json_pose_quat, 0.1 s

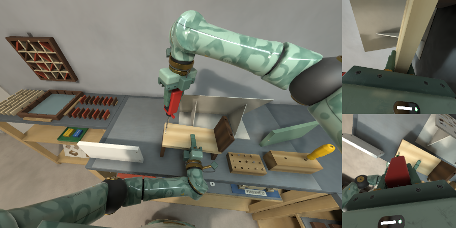R 474 29 342, 1 16 -99, 63 -76 -12, 42. L 475 -69 108, 100 3 1, 0 16 -99, 18. Base. Head 5 46. Camera 131 7 626, 70 6 -72, 8 -100 0
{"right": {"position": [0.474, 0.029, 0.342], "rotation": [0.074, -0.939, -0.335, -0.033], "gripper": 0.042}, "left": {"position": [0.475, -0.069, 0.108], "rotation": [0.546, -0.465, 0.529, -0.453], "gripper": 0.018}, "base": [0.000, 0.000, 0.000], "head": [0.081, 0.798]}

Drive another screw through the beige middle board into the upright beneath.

{"right": {"position": [0.473, 0.030, 0.338], "gripper": 0.032}, "left": {"position": [0.475, -0.069, 0.109], "rotation": [0.552, -0.460, 0.531, -0.450], "gripper": 0.000}, "base": [0.000, 0.000, 0.001]}
